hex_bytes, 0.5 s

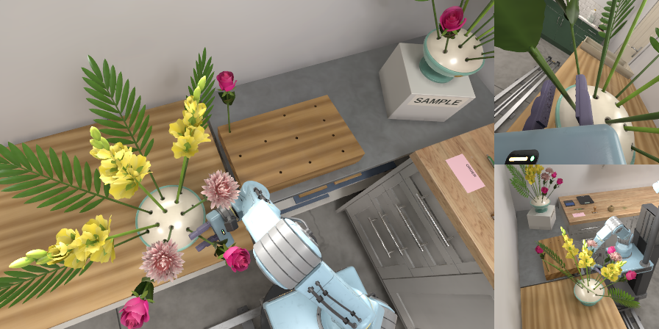R -83 809 129, -81 -4 -59, -42 -65 63, 31. Base. Camera 1793, 6 92 39, 100 -7 0

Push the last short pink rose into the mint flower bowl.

8028817FF8008008006DE800800800
